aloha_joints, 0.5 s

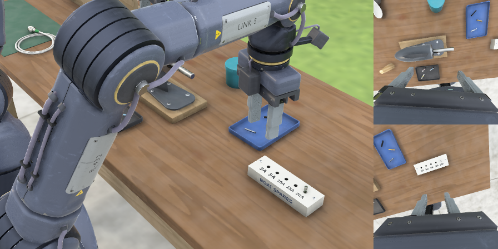R joints -11 21 6 83 -22 82 21, 471 -179 204, 0 0 -100, 0 -100 0, 43. L joints -14 16 1 86 -20 84 17, 448 199 222, 0 0 -100, 0 -100 0, 110. Torso joints 466. Camera 37 -758 744, 36 71 -60, 89 -46 -2
[-0.241, 0.278, 0.009, 1.501, -0.344, 1.460, 0.305, 1.00, -0.184, 0.370, 0.109, 1.454, -0.378, 1.435, 0.362, 0.39, 0.466]

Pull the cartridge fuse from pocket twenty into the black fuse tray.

[-0.241, 0.276, 0.009, 1.502, -0.343, 1.460, 0.305, 1.00, -0.093, 0.598, 0.068, 1.300, -0.397, 1.322, 0.265, 0.20, 0.466]
